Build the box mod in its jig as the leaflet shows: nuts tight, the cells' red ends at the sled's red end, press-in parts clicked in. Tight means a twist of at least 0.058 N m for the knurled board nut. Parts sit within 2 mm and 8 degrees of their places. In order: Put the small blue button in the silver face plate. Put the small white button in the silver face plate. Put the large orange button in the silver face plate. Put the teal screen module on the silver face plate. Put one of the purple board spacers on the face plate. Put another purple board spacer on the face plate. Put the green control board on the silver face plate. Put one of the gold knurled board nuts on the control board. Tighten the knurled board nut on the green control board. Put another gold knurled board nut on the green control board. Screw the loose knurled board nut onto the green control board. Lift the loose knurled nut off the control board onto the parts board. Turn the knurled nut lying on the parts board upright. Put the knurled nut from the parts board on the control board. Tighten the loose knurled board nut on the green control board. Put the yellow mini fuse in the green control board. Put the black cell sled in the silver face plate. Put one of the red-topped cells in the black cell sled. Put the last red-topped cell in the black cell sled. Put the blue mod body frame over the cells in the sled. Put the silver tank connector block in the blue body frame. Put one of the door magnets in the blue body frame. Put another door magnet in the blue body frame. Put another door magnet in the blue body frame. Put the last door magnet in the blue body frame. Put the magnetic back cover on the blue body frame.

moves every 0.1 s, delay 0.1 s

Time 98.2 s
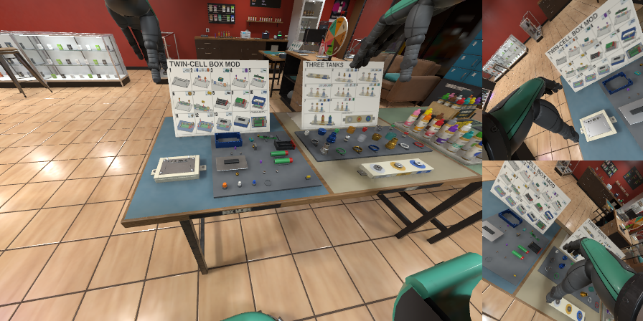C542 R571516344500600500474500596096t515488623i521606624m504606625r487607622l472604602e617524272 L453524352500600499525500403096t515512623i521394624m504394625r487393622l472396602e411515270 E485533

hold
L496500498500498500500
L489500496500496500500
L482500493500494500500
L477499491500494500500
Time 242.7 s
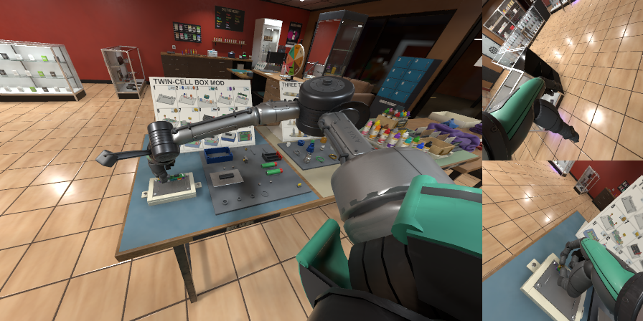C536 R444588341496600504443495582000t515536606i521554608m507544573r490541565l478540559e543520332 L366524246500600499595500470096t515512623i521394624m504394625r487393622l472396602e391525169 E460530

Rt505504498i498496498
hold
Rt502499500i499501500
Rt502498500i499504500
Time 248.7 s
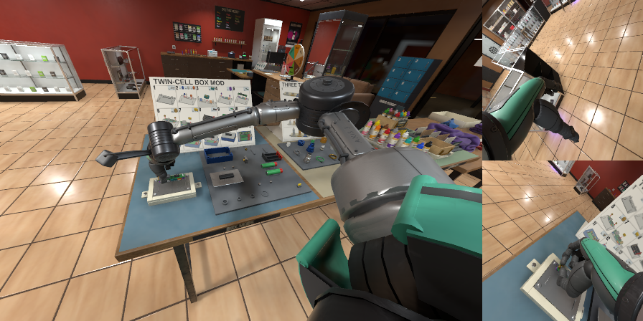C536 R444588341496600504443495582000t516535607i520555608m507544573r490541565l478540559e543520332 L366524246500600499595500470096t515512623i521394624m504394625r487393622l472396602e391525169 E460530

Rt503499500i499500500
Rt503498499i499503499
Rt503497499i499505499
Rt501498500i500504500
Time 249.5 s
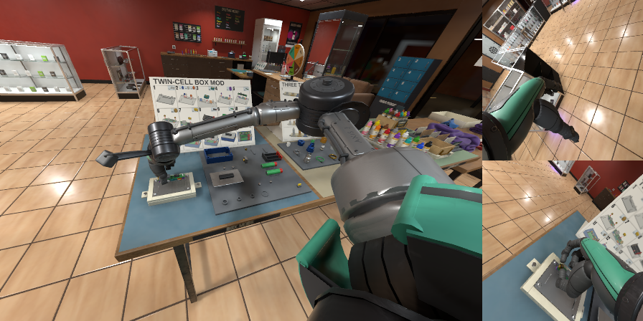C536 R445588341496600504443495582004t514533606i524559607m507544573r490541565l478540559e543520332 L366524246500600499595500470096t515512623i521394624m504394625r487393622l472396602e391525169 E460530

Rt499504500i500495500
Rt503506499i497494498
Rt504507499i496493498
Rt504504499i497496498
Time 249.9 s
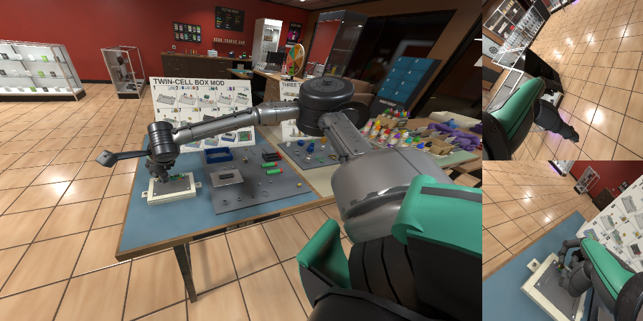C536 R444588341496600504443495582000t512537606i525553607m507544573r490541565l478540559e543520332 L366524246500600499595500470096t515512623i521394624m504394625r487393622l472396602e391525169 E460530

hold
Rt504503498
Rt505503498i497496498
Ri496497498
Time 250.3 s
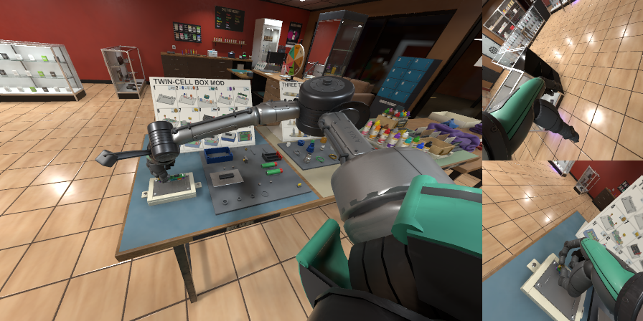C536 R444588341496600504443495582000t513536607i524554608m507544573r490541565l478540559e543520332 L366524246500600499595500470096t515512623i521394624m504394625r487393622l472396602e391525169 E460530

Rt505503498
Rt506504498
Ri499496498
hold
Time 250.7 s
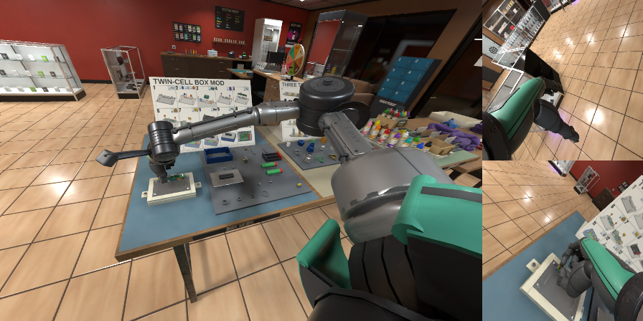C536 R444588341496600504443495582000t516535606i520555608m507544573r490541565l478540559e543520332 L366524246500600499595500470096t515512623i521394624m504394625r487393622l472396602e391525169 E460530

Rt503499500i499502500
Rt503497500i499505500
hold
R500500500t498498500i502503500
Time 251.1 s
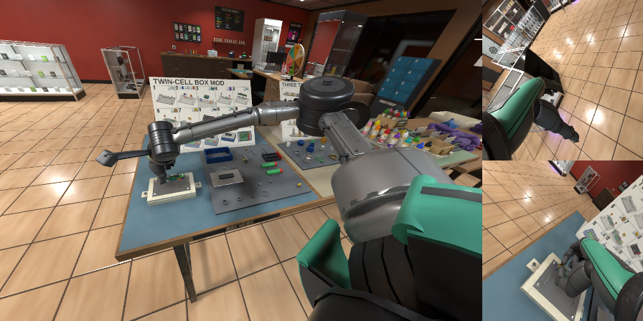C536 R445588341496600504443495582004t520533606i518559608m507544573r490541565l478540559e543520332 L366524246500600499595500470096t515512623i521394624m504394625r487393622l472396602e391525169 E460530

Rt493500500i506500500
Rt490501500i508498500
Rt492502500i506496500
R500499500t497503500i502495499
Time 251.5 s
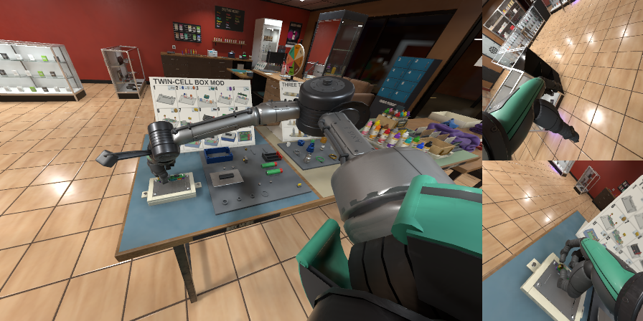C536 R445588341496600504443495582002t511534606i526557608m507544573r490541565l478540559e543520332 L366524246500600499595500470096t515512623i521394624m504394625r487393622l472396602e391525169 E460530

Rt501505499i498494498
Rt503507498i496493498
Rt504505499
hold
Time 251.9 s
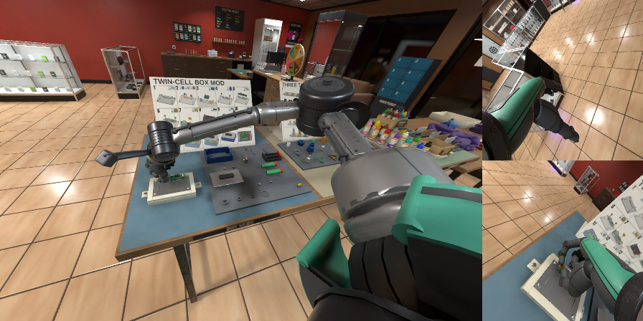C536 R444588341496600504443494582000t512537607i525553608m507544573r490541565l478540559e543520332 L366524246500600499595500470096t515512623i521394624m504394625r487393622l472396602e391525169 E460530

Rt504503498i497497498
Rt505503498
Rt505503498i496497498
Rt506504498
Rt506504498
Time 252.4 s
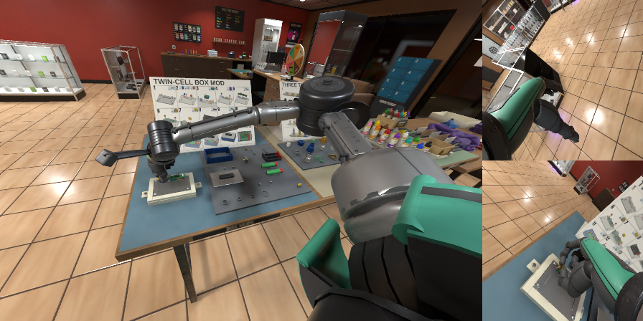C536 R444588341496600504443495582000t513536607i522554608m507544573r490541565l478540559e543520332 L366524246500600499595500470096t515512623i521394624m504394625r487393622l472396602e391525169 E460530

Ri499496498
Rt505504498
Rt504499500i499501500
Rt504498499i499504500
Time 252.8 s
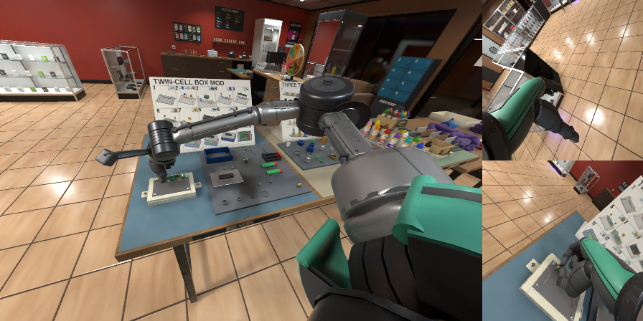C536 R444588342496600504443494582000t516535607i519554608m507544573r490541565l478540559e543520332 L366524246500600499595500470096t515512623i521394624m504394625r487393622l472396602e391525169 E460530

Rt503497499i499506500
R500500499t499498500i500505500
Rt495499500i504502500
Rt491501500i507498500
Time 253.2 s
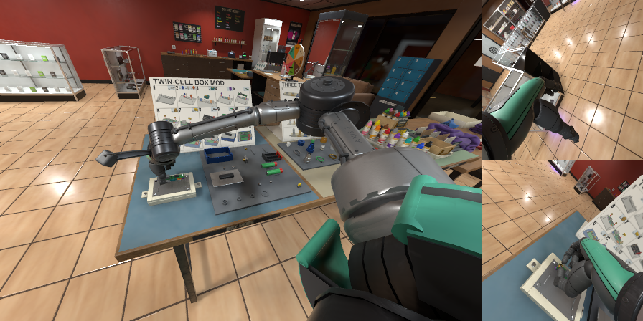C536 R445588341496600504443495582004t519533606i518559608m507544573r490541565l478540559e543520332 L366524246500600499595500470096t515512623i521394624m504394625r487393622l472396602e391525169 E460530

R500499500t491502500i508497500
Rt495502500i505496499
Rt500504500i500495499
Rt503506499i496493498
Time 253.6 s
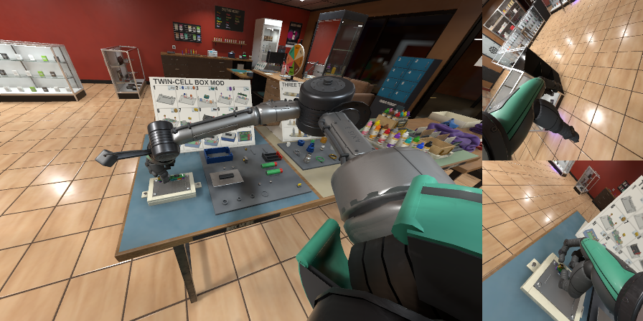C536 R444588341496600504443495582002t510534606i527557607m507544573r490541565l478540559e543520332 L366524246500600499595500470096t515512623i521394624m504394625r487393622l472396602e391525169 E460530

Rt504507499i496493499
Rt503504499i497496499
Rt504504498
Rt504503498
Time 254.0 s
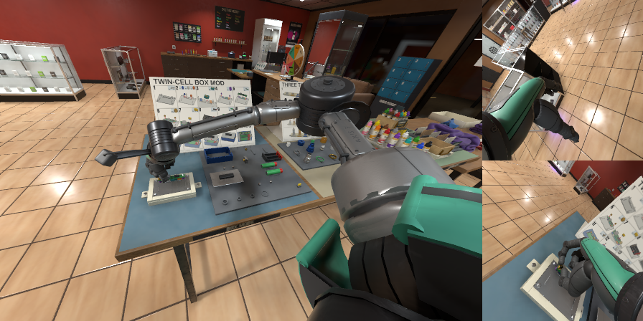C536 R444588341496600504443494582000t512537607i524553608m507544573r490541565l478540559e543520332 L366524246500600499595500470096t515512623i521394624m504394625r487393622l472396602e391525169 E460530

Rt505503498i497497497
Rt506503498i497497497
Ri497497498
Rt506504498i498496498
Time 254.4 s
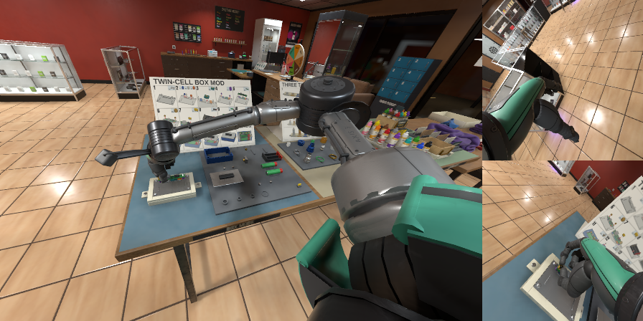C536 R445588341496600504443495582000t514536607i522554608m507544573r490541565l478540559e543520332 L366524246500600499595500470096t515512623i521394624m504394625r487393622l472396602e391525169 E460530

hold
hold
Rt503498500i499503500
Rt504497500i499505500
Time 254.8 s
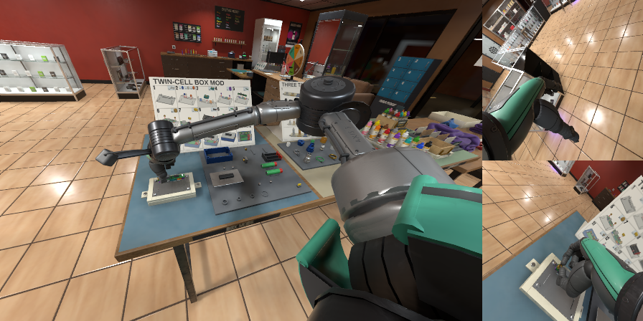C536 R445588341496600504443495582000t517535607i519554608m507544573r490541565l478540559e543520332 L366524246500600499595500470096t515512623i521394624m504394625r487393622l472396602e391525169 E460530

Rt502497500
R500499500t497498500i503503500
Rt492500500i506500500
Rt490501500i508498500
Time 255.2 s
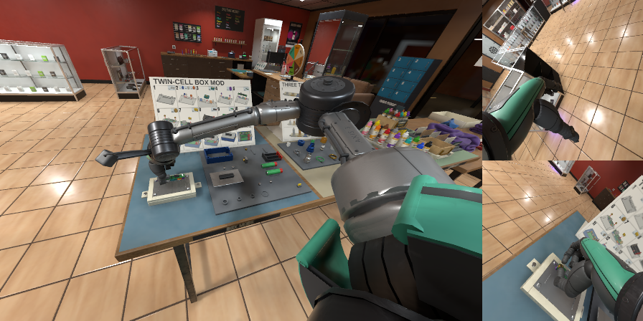C536 R445588341496600504443495582004t519533606i519559608m507544573r490541565l478540559e543520332 L366524246500600499595500470096t515512623i521394624m504394625r487393622l472396602e391525169 E460530

R500499500t493502500i506496500
Rt498503499i502495499
Rt502505499i498494498
Rt504507499i496493498
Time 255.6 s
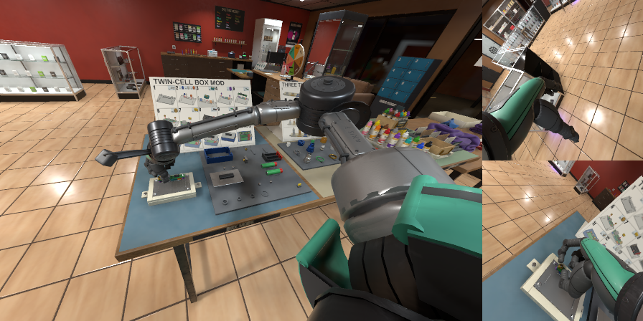C536 R445588341496600504443495582001t510534606i527556608m507544573r490541565l478540559e543520332 L366524246500600499595500470096t515512623i521394624m504394625r487393622l472396602e391525169 E460530

Rt504505500
Ri497496498
Rt504503498
Rt505503498i496497497
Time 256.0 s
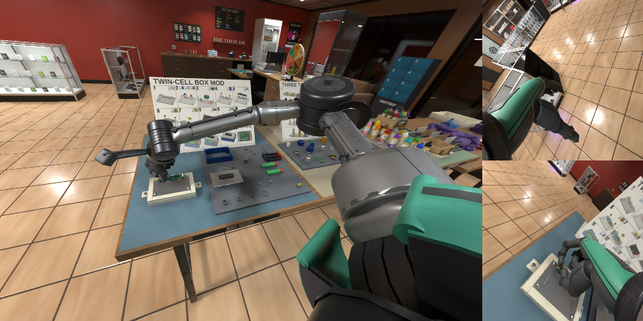C536 R444587341496600504443494582000t511537607i525553608m507544573r490541565l478540559e543520332 L366524246500600499595500470096t515512623i521394624m504394625r487393622l472396602e391525169 E460530

Rt506503498i496497497
Rt506503498i496497497
Rt506503498i497496498
Rt506503498
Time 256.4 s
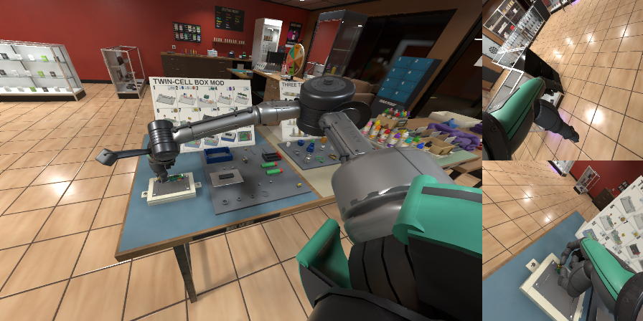C536 R445588341496600504443495582000t514536606i520555608m507544573r490541565l478540559e543520332 L366524246500600499595500470096t515512623i521394624m504394625r487393622l472396602e391525169 E460530

hold
Rt503499500i500501500
Rt503497500i499505500
hold
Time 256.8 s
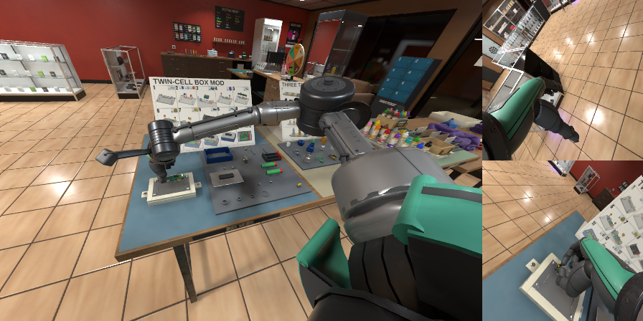C536 R445588341496600504443495582000t518535606i519554608m507544573r490541565l478540559e543520332 L366524246500600499595500470096t515512623i521394624m504394625r487393622l472396602e391525169 E460530

Rt498497500i501504500
Rt494499500i505501500
Rt491501500i508498500
Rt491502500i507497500
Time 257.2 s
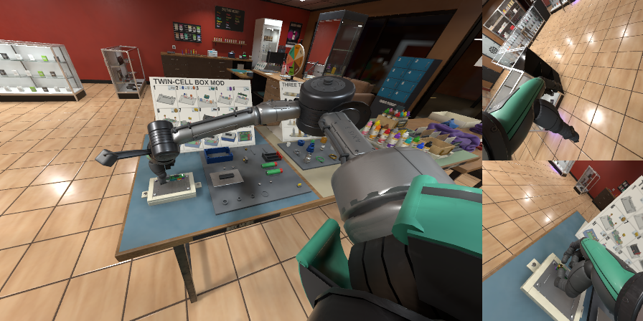C536 R445588341496600504443495582005t517532606i520559608m507544573r490541565l478540559e543520332 L366524246500600499595500470096t515512623i521394624m504394625r487393622l472396602e391525169 E460530

Rt495503500i503496500
Rt500504499i499494499
Rt503507499i496493498
Rt505505499
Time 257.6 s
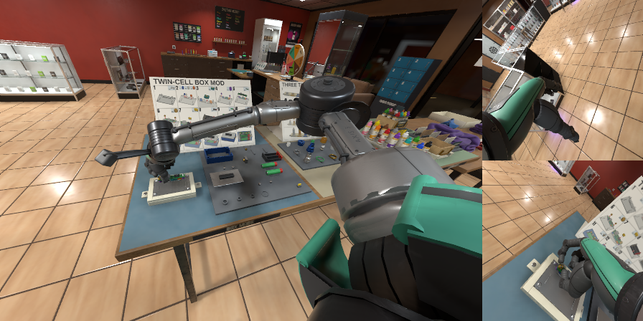C536 R445588341496600504443495582000t510535606i526555608m507544573r490541565l478540559e543520332 L366524246500600499595500470096t515512623i521394624m504394625r487393622l472396602e391525169 E460530

hold
hold
Rt504503498i497496497
Rt505503498
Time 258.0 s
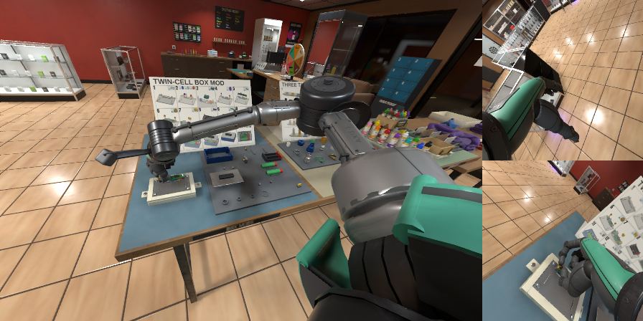C536 R445587341496600504443495582000t512537606i524554608m507544573r490541565l478540559e543520332 L366524246500600499595500470096t515512623i521394624m504394625r487393622l472396602e391525169 E460530

Rt506503498i496497497
Rt507503498
hold
Rt506504498i500496498
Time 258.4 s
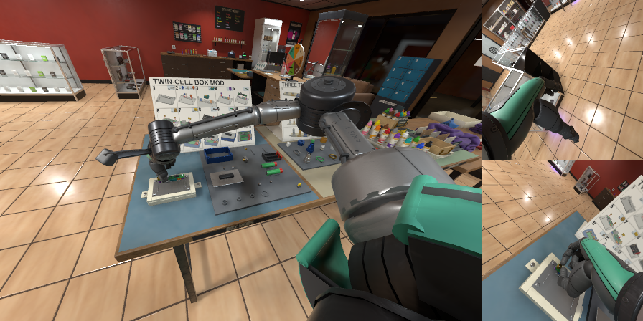C536 R445588342496600504443495582000t515536606i519554607m507544573r490541565l478540559e543520332 L366524246500600499595500470096t515512623i521394624m504394625r487393622l472396602e391525169 E460530

Rt504499500i499501500
Rt505497500i499504500
Rt505496500i499506500
Rt501497500
Rt495499500i503502500
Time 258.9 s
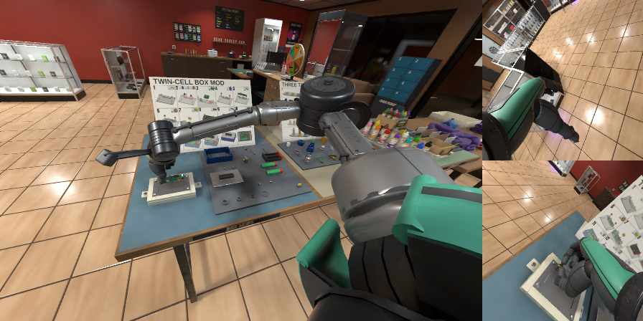C536 R444588341496600504443495582002t520534606i518557607m507544573r490541565l478540559e543520332 L366524246500600499595500470096t515512623i521394624m504394625r487393622l472396602e391525169 E460530

Rt491500500i507499500
Rt491501500i509497500
Rt494502500i505496500
Rt499504500i501495499
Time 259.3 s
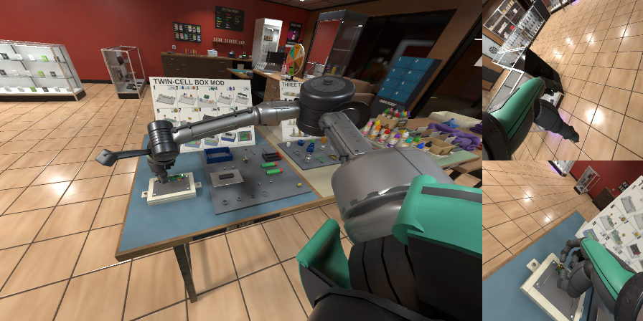C536 R445588341496600504443495582003t512533606i525558607m507544573r490541565l478540559e543520332 L366524246500600499595500470096t515512623i521394624m504394625r487393622l472396602e391525169 E460530

Rt503506499i497493498
Rt504507499i496493498
Rt504504499
Ri497496498
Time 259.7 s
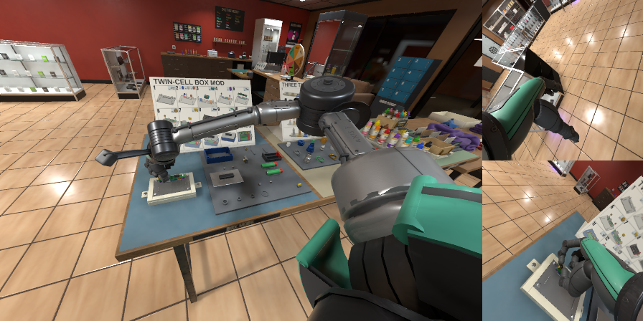C536 R445587341496600504443495582000t511537606i526553607m507544573r490541565l478540559e543520332 L366524246500600499595500470096t515512623i521394624m504394625r487393622l472396602e391525169 E460530

Rt505503499i497496498
Rt505503498i496496497
Rt506503498i496496497
Rt506503498i497496497
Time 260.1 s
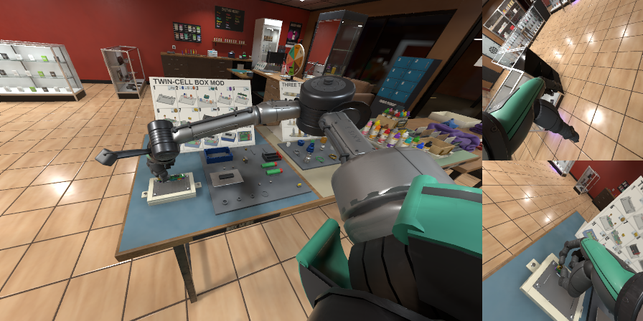C536 R445587341496600504443495582000t513537606i523554608m507544573r490541565l478540559e543520332 L366524246500600499595500470096t515512623i521394624m504394625r487393622l472396602e391525169 E460530

Rt505504498i498496498
Rt505504498
hold
Rt503503498i500498498
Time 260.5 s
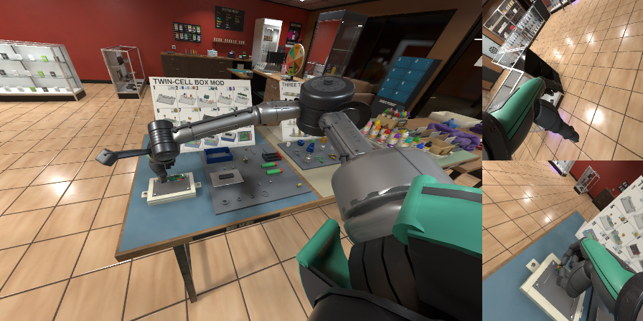C536 R445588341496600504443495582000t517535606i519554608m507544573r490541565l478540559e543520332 L366524246500600499595500470096t515512623i521394624m504394625r487393622l472396602e391525169 E460530

Rt503500499i500502499
Rt503497500i500505500
hold
Rt500497500
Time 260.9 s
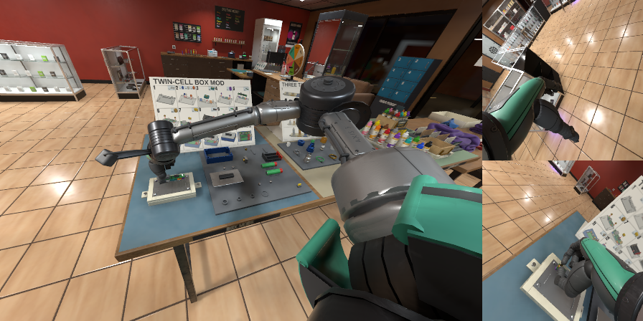C536 R445588341496600504443495582003t520533606i519558608m507544573r490541565l478540559e543520332 L366524246500600499595500470096t515512623i521394624m504394625r487393622l472396602e391525169 E460530

Rt498499500
hold
Rt501500500
Rt500499500i500502500m500500501
Rt499499501i499503500r500499501l500499500
hold
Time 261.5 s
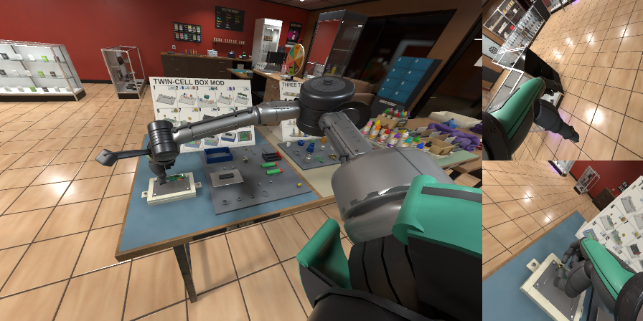C536 R445588341496600504443495582005t520532606i519560608m507544573r490541565l478540559e543520332 L366524246500600499595500470096t515512623i521394624m504394625r487393622l472396602e391525169 E460530

Rt498504500i500495500l501499501
Rt499505500i500495500
Ri501495500
Rt500503500i501495500
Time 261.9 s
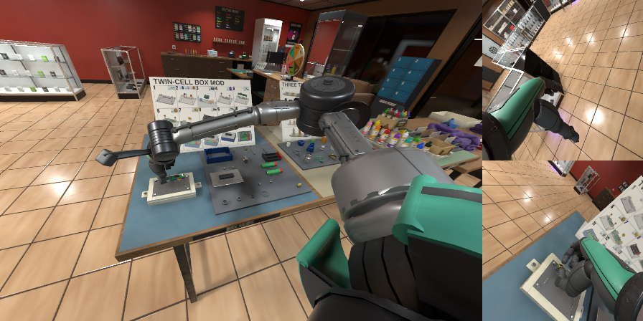C536 R445588341496600504443495582001t517535607i518557608m507544574r490540566l479539560e543520332 L366524246500600499595500470096t515512623i521394624m504394625r487393622l472396602e391525169 E460530

Rt500497500i501495500
Rt500498499i500498499
Rt501502498i501497497m500499499r500501499l500500499
Rt501504498i501496497r500501498l500500498
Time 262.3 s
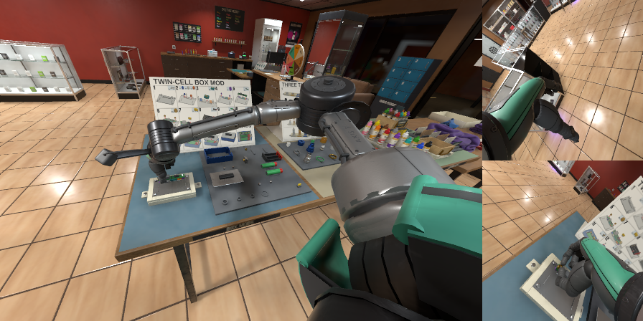C536 R444588341496600504443495582000t517534606i519554608m507544574r490540566l479539560e543520332 L366524246500600499595500470096t515512623i521394624m504394625r487393622l472396602e391525169 E460530

Rm500500498
Rt500504498i500495498r500500498l500500498
Rt500505498i500494497m500500498r500500498
Rt501506498
Rt501507497i501493496m500500498r500500498l500501499
hold
Rt501508496i502492495
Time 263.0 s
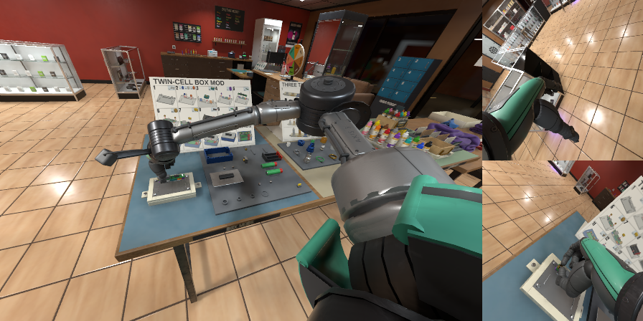C536 R445588341496600504443495582000t517535606i519555608m507544570r490541562l479540556e543520332 L366524246500600499595500470096t515512623i521394624m504394625r487393622l472396602e391525169 E460530

Ri502491495m500500498r500501499l500500499
Rt501509496m500500497r500501498l500500498
Rt501510495i501490494r500500497
Rm500500497r499501497l500501498
Rt501511494i501489493
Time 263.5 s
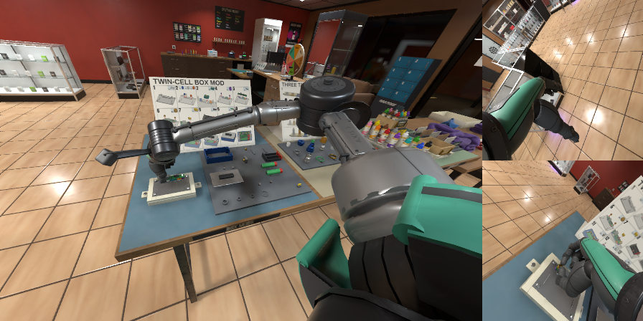C536 R445588341496600504443495582000t518536606i519555608m507544567r490541559l478540554e543520332 L366524246500600499595500470096t515512623i521394624m504394625r487393622l472396602e391525169 E460530

Ri502488493m500500499
Rt501512493
Ri500487492m500500501
R500500500t502513492i502487491r500500501
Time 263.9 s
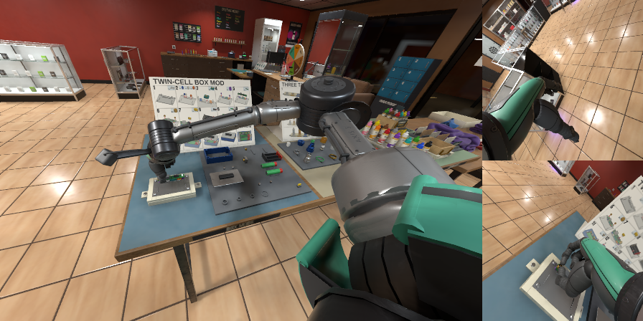C536 R444587341496600504443495582000t518536606i520555608m507544565r490542558l478541553e543520332 L366524246500600499595500470096t515512623i521394624m504394625r487393622l472396602e391525169 E460530

Rt502514492i502486491
hold
Rt502515491i503485490
hold
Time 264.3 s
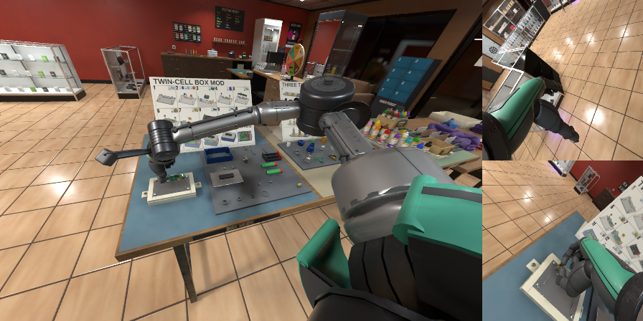C536 R444587341496600504443495582000t517536606i519555608m507544565r490542558l478541553e543520332 L366524246500600499595500470096t515512623i521394624m504394625r487393622l472396602e391525169 E460530

Rt502516490i503484489m500500499r500500499
hold
Rt502517489i503483488l501500499
hold
Rt503518488i504482487
hold
Rt503519487i504481486m500501499r500501499
R500500500500501500500
R500500500500502500500l500500499
R500500500500504500500t503517489i504483488m500500499r500501498l500501499
R500500500500504501500t503519487i504482486
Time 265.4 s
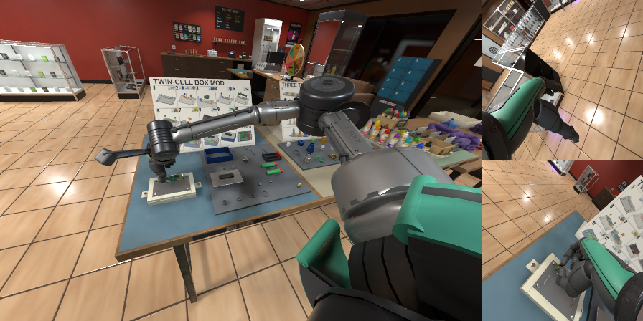C536 R445587341496600504445495583000t517536606i519554608m507545564r490543557l478541552e543520332 L366524246500600499595500470096t515512623i521394624m504394625r487393622l472396602e391525169 E460530

R500500500500504501500t504521486i505480485m500500499
R501500500500504500500t503519487i504482486
R500500500500504500500t504521486i505480485
R500500500500503500500t504522485i505479483
